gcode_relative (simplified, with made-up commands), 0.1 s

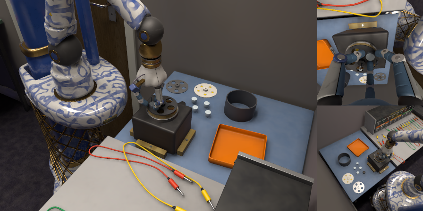R 368 127 922, 0 0 -100, -97 23 0, 28, tips 0 -22 147, 19 11 147, -19 11 147. Base. Camera 921 -311 1516, -58 49 -65, 65 76 -1

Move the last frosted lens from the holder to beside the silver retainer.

G91 G1 X0.0 Y0.0 Z0.0 A0.0 B0.0 C0.0 S21.4
M100 (thumb) 0.0 2.6 0.0
M100 (index) -2.6 -1.5 0.0
M100 (middle) 2.1 -1.6 0.0
